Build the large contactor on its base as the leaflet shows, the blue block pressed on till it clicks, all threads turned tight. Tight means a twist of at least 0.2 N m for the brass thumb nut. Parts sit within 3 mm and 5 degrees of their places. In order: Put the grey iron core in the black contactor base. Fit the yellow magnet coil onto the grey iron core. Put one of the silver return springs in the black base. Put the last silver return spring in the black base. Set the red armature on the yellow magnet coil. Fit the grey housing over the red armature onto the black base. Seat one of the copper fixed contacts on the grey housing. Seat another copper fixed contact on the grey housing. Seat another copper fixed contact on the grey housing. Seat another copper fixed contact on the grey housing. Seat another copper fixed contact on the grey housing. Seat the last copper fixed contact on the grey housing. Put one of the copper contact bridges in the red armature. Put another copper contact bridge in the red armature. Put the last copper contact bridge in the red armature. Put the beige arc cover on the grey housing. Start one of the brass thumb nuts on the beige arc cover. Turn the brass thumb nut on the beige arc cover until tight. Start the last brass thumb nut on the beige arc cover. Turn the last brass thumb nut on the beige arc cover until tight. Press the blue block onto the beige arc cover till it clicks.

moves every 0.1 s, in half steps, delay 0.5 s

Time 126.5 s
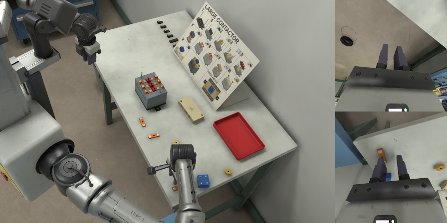C553 R536788380500600500458500591028e531726299 L442756498500600500574500433018e365699524

hold
R500512500
R499524498
R497528499
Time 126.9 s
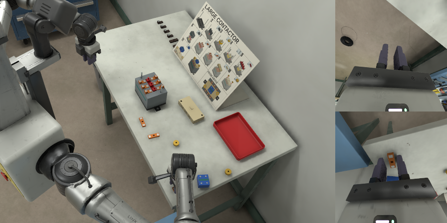C553 R537791377500600500458500591028e530726297 L442756498500600500574500433018e365699524

R498518501
R500510500500502500500
hold
hold
R500498500500500500480
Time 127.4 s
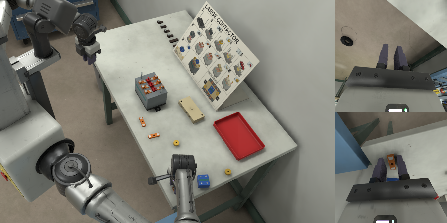C553 R537794377500600500458500591028e530727298 L442756498500600500574500433018e365699524

hold
hold
hold
hold
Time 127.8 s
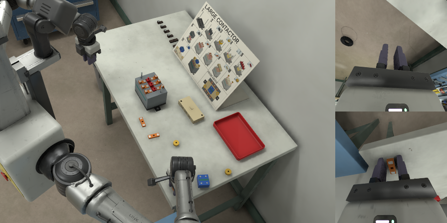C553 R537796377500600500459500591028e530727298 L442756498500600500574500433018e365699524

hold
hold
hold
R498484505
R496466515
